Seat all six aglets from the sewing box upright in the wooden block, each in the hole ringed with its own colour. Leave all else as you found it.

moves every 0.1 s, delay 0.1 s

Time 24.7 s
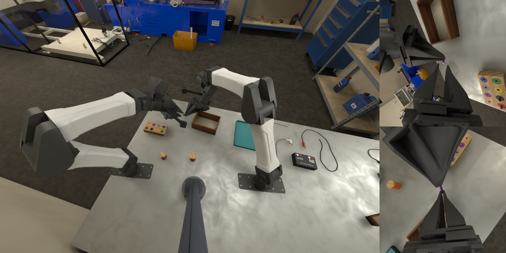C556 R494632358444576466453504588004 L492628355545574550437566460018

L505512503
L502508502
L500506500499499501500
hold
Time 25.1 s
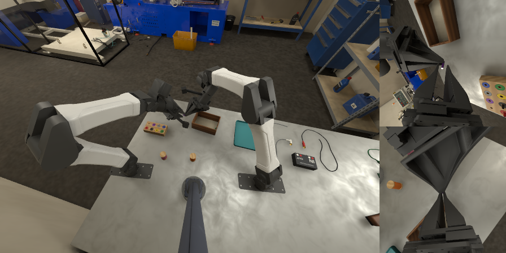C556 R494632358444576466453504588004 L493630356545574550437566460018

L500505500499499501482
hold
hold
hold
hold
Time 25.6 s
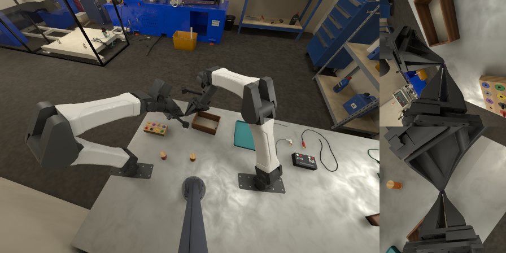C556 R494632358444576466453504588004 L493630356545574550437566459004

hold
R497505499498500501510
hold
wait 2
R505505502502497498517 L493501500501502503500
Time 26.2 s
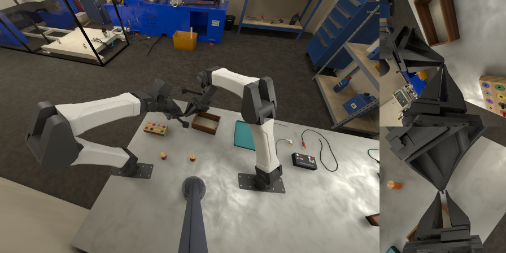C556 R494632358444576466453505588014 L493630356545574550437566459004

R518503507508492495500 L481497501504506508500
R531508510515483491500 L466501502506512517500
R541520512521475487500 L453510505506518525500
R547530511521469484500 L445517505504523529500
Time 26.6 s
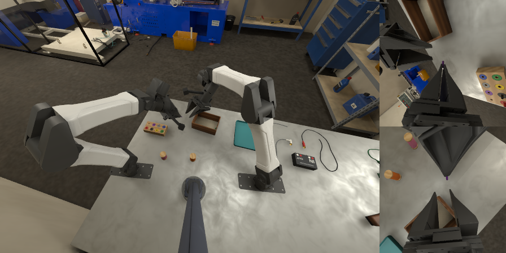C556 R502633360455584470440496580031 L483633356537579548422555470004

R548533510518468483500 L441519502501526531500
R544529509513471484500 L442519498498527529500
R535521507509477487500 L449516496495526525500
R524514506505485491500 L458514497493522519500
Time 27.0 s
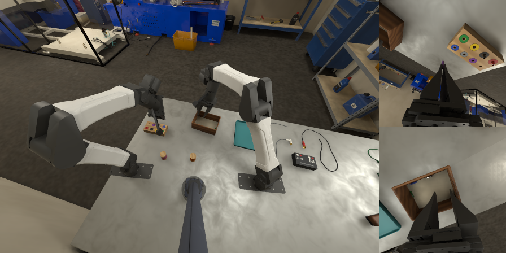C556 R519644363485597480412496548031 L461640356520590540402521503004

R513507503 L471511501493516513500
L480510502493510509500
R504504500499499498500 L487509503493506507500
L492507502495503504500
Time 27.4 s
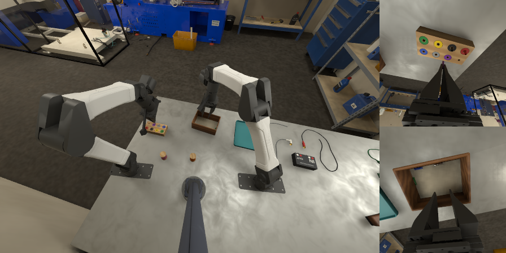C556 R522646364491598483408499540031 L452645356512595529402506521004

hold
hold
L498500502499500501500
hold
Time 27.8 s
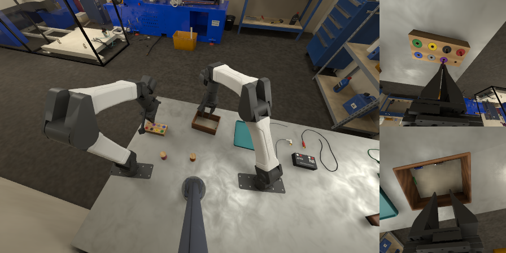C556 R523646364491598483408499540031 L450647356510596525403504523004

hold
R494506491502500498500 L498501501500500501500
R486509482506500498500 L499503501
R486512474508500497500 L499504502
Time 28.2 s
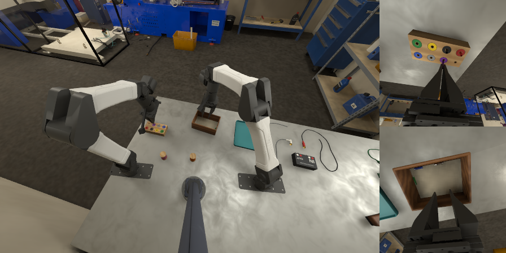C556 R522647364492598483408499540031 L450647356510597524403504523004

R489510474508499498500 L498504501499499502500
R492509479507500499500 L498505500
R495508485506500499500 L498505500498500502500
R497507491 L499506499497500501500
